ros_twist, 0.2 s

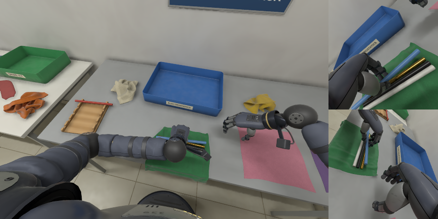R 442 -242 122, 0 0 -100, 38 92 0, 60, tips 15 9 124, 21 84 125, 4 84 125, -13 84 121, -28 87 109. L 410 -25 53, 13 -2 -99, -98 13 -13, 8, tips 15 -35 125, 21 -59 126, 4 -57 125, -13 -53 122, -27 -55 109. Base. Head 10 52. Camera 124 13 642, 60 11 -79, 17 -98 0

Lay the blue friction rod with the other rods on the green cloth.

right_twist: {linear: {x: 0.000, y: 0.000, z: 0.000}, angular: {x: 0.00, y: 0.00, z: 0.00}}
right_gripper: {position: 0.060}
right_thumb: {thumb_x: 0.000, thumb_y: 0.000, thumb_z: 0.000}
right_index: {index_x: 0.000, index_y: 0.000, index_z: 0.000}
right_middle: {middle_x: 0.000, middle_y: 0.000, middle_z: 0.000}
right_ring: {ring_x: 0.000, ring_y: 0.000, ring_z: 0.000}
right_little: {little_x: 0.000, little_y: 0.000, little_z: 0.000}
left_twist: {linear: {x: 0.000, y: -0.002, z: -0.012}, angular: {x: -0.01, y: 0.04, z: -0.04}}
left_gripper: {position: 0.000}
left_thumb: {thumb_x: 0.000, thumb_y: 0.000, thumb_z: 0.000}
left_index: {index_x: 0.000, index_y: 0.000, index_z: 0.000}
left_middle: {middle_x: 0.000, middle_y: 0.000, middle_z: 0.000}
left_ring: {ring_x: 0.000, ring_y: 0.000, ring_z: 0.000}
left_little: {little_x: 0.000, little_y: 0.000, little_z: 0.000}
cmd_vel: {linear: {x: 0.000, y: 0.000}, angular: {z: 0.00}}
head: {pan: 0.00, tilt: 0.00}
